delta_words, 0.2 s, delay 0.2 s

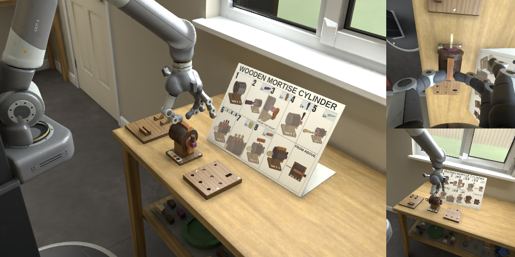R -27 648 1123, 3 100 0, 80 -2 60, 14, tips 0 -20 159, 30 95 176, 0 17 161, -30 95 176. Camera 1597, 0 52 85, 100 0 0

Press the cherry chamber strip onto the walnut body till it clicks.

R up 73 open 36t500483501i500528483m500518501r500527483
